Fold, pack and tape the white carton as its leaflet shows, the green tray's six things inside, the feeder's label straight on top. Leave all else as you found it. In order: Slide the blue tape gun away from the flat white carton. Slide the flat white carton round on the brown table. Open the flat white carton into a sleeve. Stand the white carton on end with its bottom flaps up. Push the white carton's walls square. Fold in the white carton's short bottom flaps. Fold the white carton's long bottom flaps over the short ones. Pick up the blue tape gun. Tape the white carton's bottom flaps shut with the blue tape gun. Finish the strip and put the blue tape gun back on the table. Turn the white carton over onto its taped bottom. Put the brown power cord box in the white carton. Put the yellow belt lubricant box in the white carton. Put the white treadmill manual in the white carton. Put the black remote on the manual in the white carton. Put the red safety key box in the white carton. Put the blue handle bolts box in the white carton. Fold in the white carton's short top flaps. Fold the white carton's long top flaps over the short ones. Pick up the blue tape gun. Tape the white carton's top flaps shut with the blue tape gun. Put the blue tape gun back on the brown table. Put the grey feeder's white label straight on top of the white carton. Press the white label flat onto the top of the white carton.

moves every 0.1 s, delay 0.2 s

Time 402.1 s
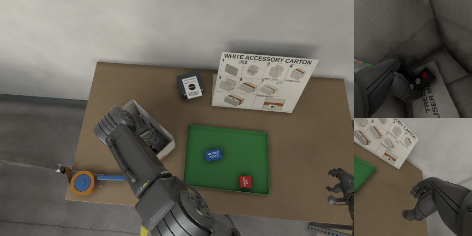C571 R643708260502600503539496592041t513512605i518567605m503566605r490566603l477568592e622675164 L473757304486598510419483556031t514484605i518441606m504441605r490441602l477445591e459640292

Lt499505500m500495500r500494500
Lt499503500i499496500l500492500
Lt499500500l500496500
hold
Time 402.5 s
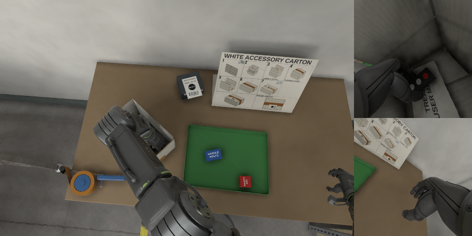C571 R643708260502600503539496592041t513512605i518567605m503566605r490566603l477568592e622675164 L473757304486598510419483556041t513488605i518435606m504435605r490435602l477436592e459640292

hold
L500494499e495496498
L500487499e491489498
L499474499
L500460499
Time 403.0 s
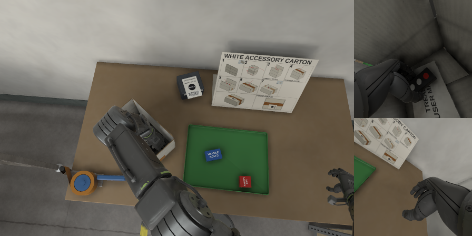C571 R643708260502600503539496592041t513512605i518567605m503566605r490566603l477568592e622675164 L473756304486599509419483556042t512488605i517434606m504434605r490434602l477432592e458639292

L500446499
L500436499
L500429499
L500425498
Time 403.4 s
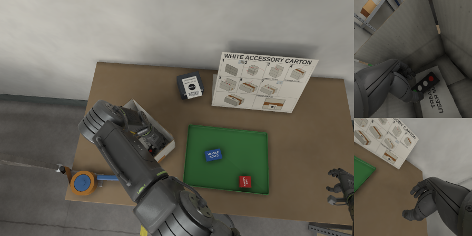C571 R643708260502600503539496592041t513512605i518567605m503566605r490566603l477568592e622674164 L473743304485598510419482556042t512488605i517434606m504434605r490434602l477432592e453629292

L500425498
L500429498
L500442498
L501456499
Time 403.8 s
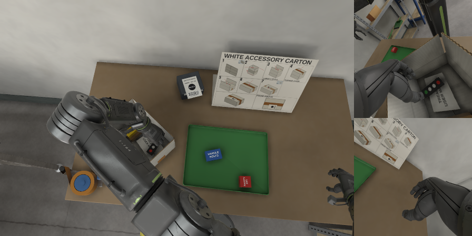C571 R643708260502600503539496592041t513512605i518567605m503566605r490566603l477568592e622674164 L473721304485598510419482555042t512488605i517434606m504434605r490434602l477432592e446609288

L500473499
L500486499
hold
hold
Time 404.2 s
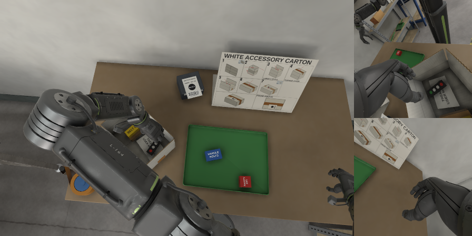C571 R643708260502600503539496592041t513512605i518567605m503566605r490566603l477568592e622674164 L473707304485598510419482555042t512488605i517434606m504434605r490434602l477432592e443597283

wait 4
L501500498
hold
hold
L500499498
hold
hold
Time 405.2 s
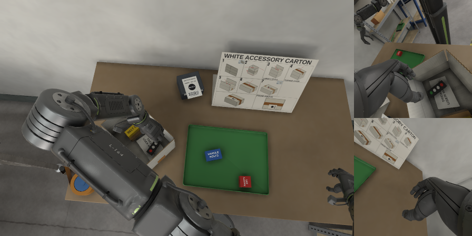C571 R643708260502600503539496592041t513512605i518567605m503566605r490566603l477568592e622674164 L473707304486598510419483556042t512488605i517434606m504434605r490434602l477432592e443596283

L509499495500498499500t500505500i500495500m500494500r500494500l500494500
L521500491500496499500t500510500i500489500m500489500r500489500l500490499
L540502484500494498500t500513500i500487500m500486500r500486500l500488498
L557503477499491497500
L570504472499489496500
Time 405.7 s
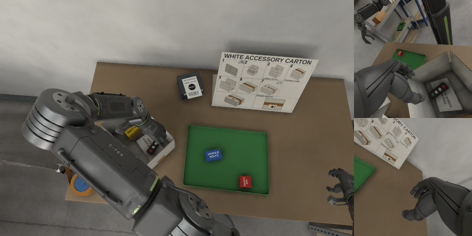C571 R643708260502600503539496592041t513512605i518567605m503566605r490566603l477568592e622674164 L476707302486599509417483554055t512494605i517427606m504427606r490426603l477424591e443596283

L578506469499488496500l500498499
L581511467499488496500
L583516467499487495500
L583521467499487494500
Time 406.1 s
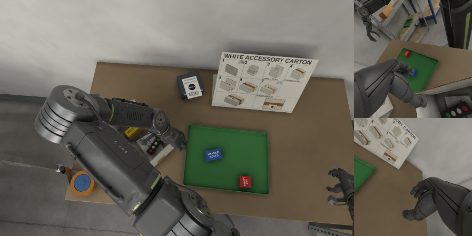C571 R643708260502600503539496592041t513512605i518567605m503566605r490566603l477568592e622674164 L497709294487599507412485544069t512502605i517420606m504419605r490419602l477420590e446600287

L582524467499486494500
L581527468499487495500
L580530469500487495500
L580533470500487495500
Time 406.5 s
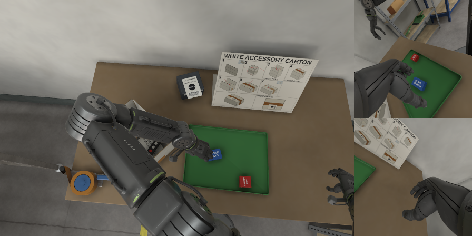C571 R643708260502600503539496592041t513512605i518567605m503566605r490566603l477568592e621674164 L523716284491600503406490533070t512502605i517420606m504419605r490419602l477421590e450618291

L579535470500487496500
L577537470500487496500e548583474
L576538470500487496500e553577469
L574538470500488497500
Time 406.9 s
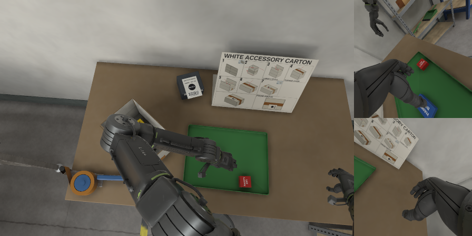C571 R643708260502600503539496592041t513512605i518567605m503566605r490566603l477568592e621674164 L548727275495600501402495520070t512502605i517420606m504419605r490419602l477421590e460646289

L569535471500489497500
L557529476500491497500
L542522481500493498500
L525513488
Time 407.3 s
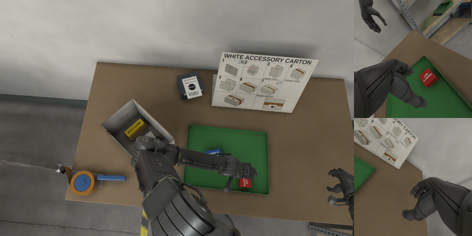C571 R643708260502600503539496592041t513512605i518567605m503566605r490566603l477568592e622675164 L571738266499600500400499507070t512502605i517420606m504419605r490419602l477421590e476668279

hold
hold
hold
hold
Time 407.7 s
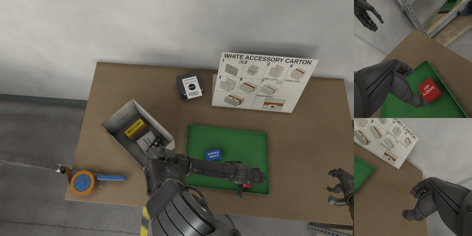C571 R644708260502600503539496592041t513512605i518567605m503566605r490566603l477568592e622675163 L580743262500600500400500502070t512502605i517420606m504419605r490419602l477421590e486676272

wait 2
L499500500
L498501500
hold
L499500500
hold
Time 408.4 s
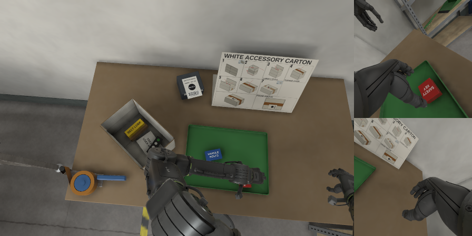C571 R643708260502600503539496592041t513512605i518567605m503566605r490566603l477568592e622675164 L580743262500600500400500502070t512502605i517420606m504419605r490419602l477421590e486676272

hold
L499506499
L498514498
L498526497
L498534497
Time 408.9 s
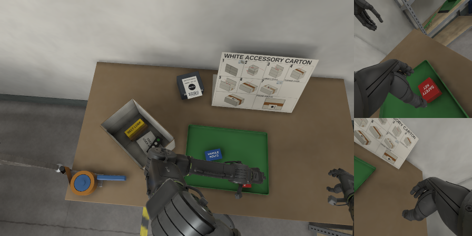C571 R643708260502600503539496592041t513512605i518567605m503566605r490566603l477568592e622675164 L579744263500600500400500502070t512502605i517420606m504419605r490419602l477421590e486676272

L498537497
L498534498
L498527498
L499519499
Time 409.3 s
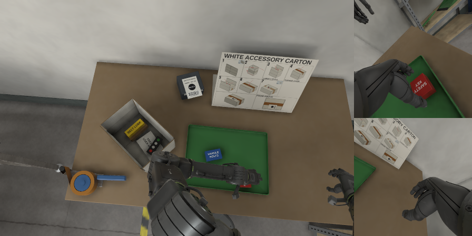C571 R643708260502600503539496592041t513512605i518567605m503566605r490566603l477568592e622675164 L579754262500600500400500502070t512502605i517420606m504419605r490419602l477421590e488678269

hold
hold
L499501499500499500500
hold
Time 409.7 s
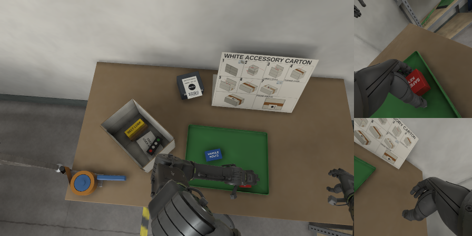C571 R643708260502600503539496592041t513512605i518567605m503566605r490566603l477568592e622675164 L579760262500600500400500502070t512502605i517420606m504419605r490419602l477421590e491679267

hold
hold
Lt500499500i500501500m500503500r500502500l500503501
Lt500493500i500507500m500508500r500508500l500509502
Lt500490500i500510500m500512500r500511500l500513501
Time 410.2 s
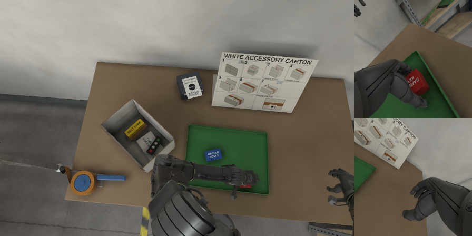C571 R643708260502600503539496592041t513512605i518567605m503566605r490566603l477568592e622675164 L579761262500600500400500501070t512502605i517420606m504419605r490419602l477421590e491680267

Lt500490500i500510500m500512500r500511500l499504500
Lt500491500i500510500m500510500r500510500
Lt500492500i500503500m500505500r500505500l499501499
Lt500503500i500504500m500499500r500504500
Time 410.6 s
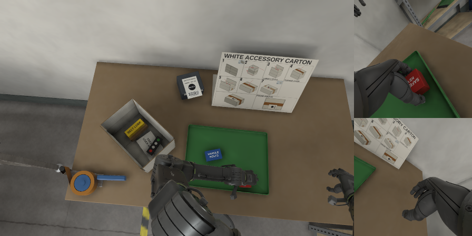C571 R643708260502600503539496592041t513512605i518567605m503566605r490566603l477568592e622675164 L579761262500600500400500501051t512493605i517429606m504430605r490429602l478433593e491680267

Lt501486499i500507499m500504499r500502499l500505500
Lt502468493i500516497m500509498r500504499
Lt504454484i500522494m500514496r500506499
Li500522494
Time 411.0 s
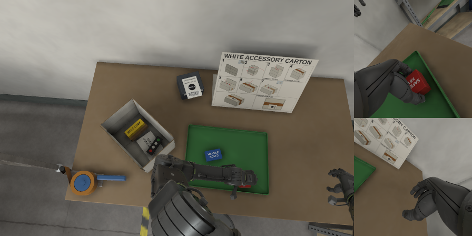C571 R643708260502600503539496592041t513512605i518567605m503566605r490566603l477568592e622675164 L579761262500600500400500501048t513493605i517433606m504433606r490434602l477434592e491680267

Lt503455482i499527492m500517495l500504500
Lt502459485i499526493m500517496l500505500
Lt501465489i500522495m500514497r500505499
Lt499473493i501518497m501511498r500504499
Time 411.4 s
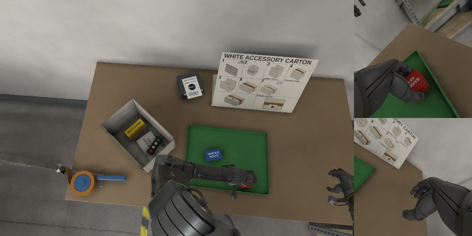C571 R643708260502600503539496592041t513512605i518567605m503566605r490566603l477568592e622675164 L579761262500600500400500501043t514489605i517433605m503433605r490434602l477436592e491680267

Lt498481496i501513498m501509498r501503500
Lt497485498i500510499m501507499r501502500
L500498500t497490499i500506499m500506499r500501500
L500492500t498491499m500505499r500501500
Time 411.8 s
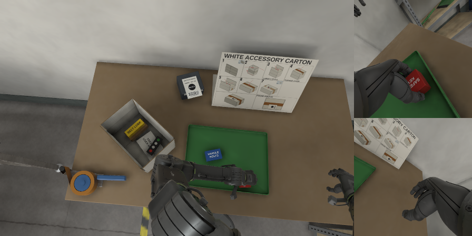C571 R643708260502600503539496592041t513512605i518567605m503566605r490566603l477568592e622675164 L579761262500600500400500501044t514491605i517434605m503434606r489434602l477440592e491680267

L499483500t500484498i500507499m500506499
L498469500500500499500t501474495i500511498m500508498r500502500
L495456501501500498500t503462490i500518496m500512497r500504499
L488445503501499495500t504456485i499522494m500514496r500505499
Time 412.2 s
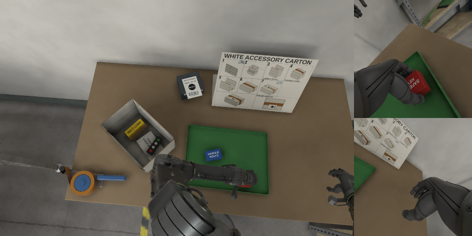C571 R644708260502600503539496592041t513512605i518567605m503566605r490566603l477568592e622675164 L579759262500600500400500501045t511493604i518435605m503435606r490434602l477440592e490679267

L479438507501497491500t504458486i499522495
L467436512500495485500t503461488i499521495
L457435516500494480500t503466491i500519496m501513497
L450434518501493477500t501472494i500516497m501511497r501503500
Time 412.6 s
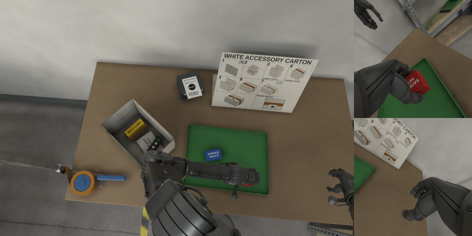C571 R644708260502600503539496592041t513512605i518567605m503566605r490566603l477568592e622675163 L576743263504600501400504500043t512490604i517435605m503435606r489434602l477440592e481676270

L447435519501493475500t500479497i501512498m501509498
L446437519502493476500t499484498i500509499m500507498r500502500
L445442520502493478500t499488499i500507499m500506499r500501500
L440453522502492483500t500489499i500505499m500505499
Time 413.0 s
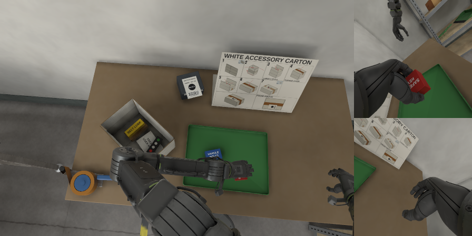C571 R643708260502600503539496592041t513512605i518567605m503566605r490566603l477568592e622675164 L563723269527596502404527492044t512491604i517435605m504435606r490434602l477440592e458663270

L437465524501491488500t501482498i500508499m500506499r500502500
L445479521501492494500t502471494i500513498m500509498r500503499
L457488517501494498500t503459487i499520495m500513496r500505499
L467495513500495500500t504456486i499522495m501514496
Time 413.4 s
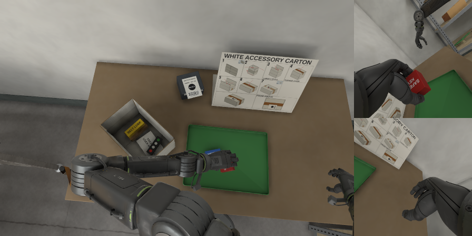C571 R643708260502600503539496592041t513512605i518567605m503566605r490566603l477568592e622675164 L545707276545589506412546484045t512492604i518435605m503435606r490434602l477440592e439646261

L472497511500495501500t503459487
L474498511500495501500t503463489i500520495m501513496
L475497510500495501500t502469492i500517496m500512497r501504499e492491479
L477496509501496500500t501478496i500512498m500509498r501503500e494501466
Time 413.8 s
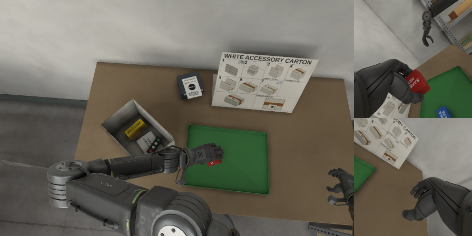C571 R643708260502600503539496592041t513512605i518567605m503566605r490566603l477568592e622675164 L533704281546588509414547479043t512490604i517435605m504435606r489434602l477440592e433637255

L477498508500496501500t500484498i500509499m500507499r500502500e497510456
L478500507500497502500t499487499i500507499m500506499r500501500e499512457
L478502506499497503500t499488499i500506499e501510463
L479501507499497503500t499484498i500507499e502508469
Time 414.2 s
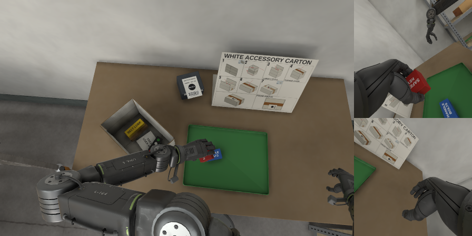C571 R643708260502600503539496592041t513512605i518567605m503566605r490566603l477568592e622675164 L526702285546588512416548476044t513491604i517435605m503435606r490435602l477440592e431635247

L480500507499497502500t500475496i500511498m501508498r500502500e502506473
L480500507500497502500t502464491i500517497m501511497r500503499e502505476
L479499507500496501500t503458487i500521495m501513496r500505499e502503479
L468499512499494503500t503460488e504505474
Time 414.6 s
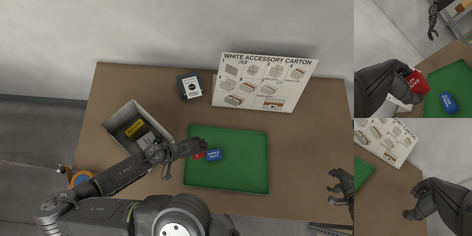C571 R643708260502600503539496592041t513512605i518567605m503566605r490566603l477568592e622674164 L520703288544589512415545473045t512492604i517435605m503435606r490434602l477440592e431639236

L451499520497492506500t503463489i500520495r501504500e505505471
L436500527495490510500t502466491i500518496m500512496e505504474
L428501531494489514500t502471494i499515497m500511497r500503500e503501484
L424502533492488516500t501478496i499512498m500509497e502501493
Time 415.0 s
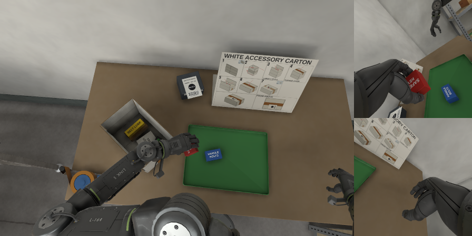C571 R643708260502600503539496592041t513512605i518567605m503566605r490566603l477568592e622675164 L510703292541590514416543467043t512491604i518435605m504435606r490434602l477440592e432640228

L424503534492488518500t501483498i499509499m500508498r500502500e503507499
L425503534492487518500t500487499i500507500m500506499e506514503
L428502532492488517500t500487499i500506499e508519508
L438502527493489515500t500480497i500509498m500507498e508519510
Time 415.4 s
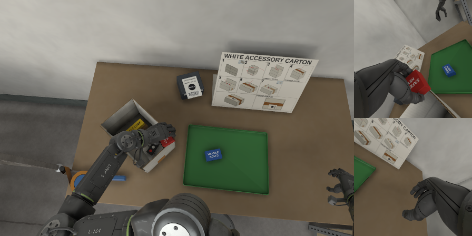C571 R643708260502600503539496592041t513512605i518567605m503566605r490566603l477568592e622674164 L487704302525596510415527455044t512492605i517435605m504435605r489435602l477440592e433641224

L452501520494492512500t501471494i500513497m500509497r500503499e508517511
L469501513496494508500t503461489i500519496m500512496r500504499e506512508
Lt503458487i500521495m500513496r500505499
Lt503460487
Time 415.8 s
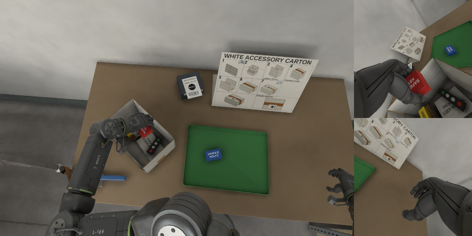C571 R643708260502600503539496592041t513512605i518567605m503566605r490566603l477568592e622675164 L466705311508600504418509444044t512492604i517435605m503435605r490435602l477440592e436647226

Lt502463490i499520496r500504499
Lt502467492i499517497m501512497
Lt501473495i500514498m501510498r500503500
Lt500479497i500511498m501508498r500502500
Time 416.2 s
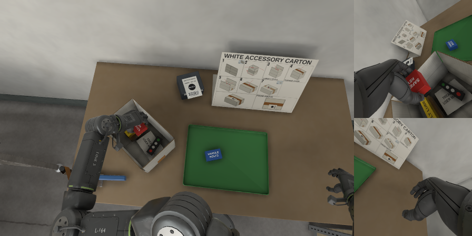C571 R643708260502600503539496592041t513512605i518567605m503566605r490566603l477568592e622674164 L462705312504600502419505441043t513491605i517435605m503435605r489435602l477440592e437649228

Lt499485498i500508499m500507498r500501500
Lt499488499i500506499m500506499
L501498499t499486499
Lt500478497i500510499m500508499
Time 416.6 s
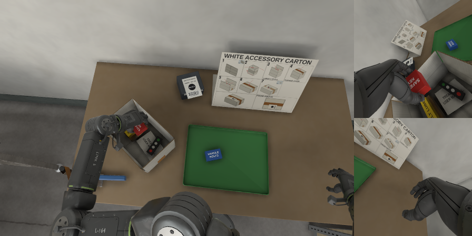C571 R643708260502600503539496592041t513512605i518567605m503566605r490566603l477568592e622674164 L462705313504600502419505441044t513492605i517435606m504435605r489435602l477440592e437649228

Lt502467492i500515497m500510497r501503500
Lt503458487i500521495m501513496r501504499
Lt503460488i500520495
Lt502464490l500501500
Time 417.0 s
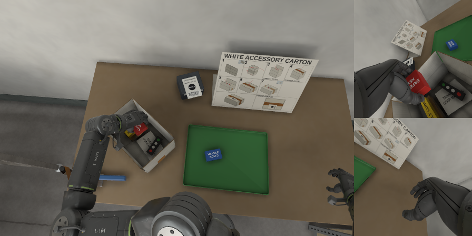C571 R643708260502600503539496592041t513512605i518567605m503566605r490566603l477568592e622674164 L462705313504600502419505441044t512492605i517435606m503435606r489435602l477440592e437649228

Lt502467492i499518496m500512496
L500502499500500501500t501475495i499513497m500510497r500502500
L501508499498500504500t500482497i499509498m500508498r500501500e504507503
L501517499495500507500t500486498i500507499m500507498e508515506
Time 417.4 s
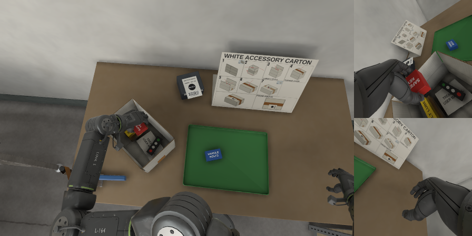C571 R643708260502600503539496592041t513512605i518567605m503566605r490566603l477568592e622674164 L462705313504600502419505441043t512491605i518435606m504435605r490435602l477441592e437649228

L502532499492501511500t500487499m500506499r500501500e513523512
L503546499490501513500t500482498i500508499m500507498e514523517
L503558500491500513500t501473495i499513498m500509498r500502500
L503565500494500510500t503462489i499518496m500512496r500504500
